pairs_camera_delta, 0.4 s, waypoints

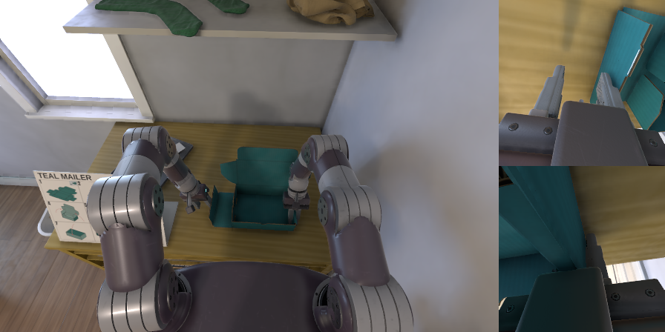R 176 218 924, -2 89 45, 100 4 -2, 14. L -185 158 943, 22 58 78, 97 -9 -20, 45. Base. Head 2 54. Camera 899, 0 -59 -80

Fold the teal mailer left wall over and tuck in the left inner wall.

R: position x=+0 y=+6 z=+2 rotation rx=-3.8 ry=-0.3 rz=+0.1 grip=-7 | L: position x=+15 y=+0 z=+1 rotation rx=-0.2 ry=+1.3 rz=-0.9 grip=+1 | base forward=+0 left=+0 turn_left=+0.0
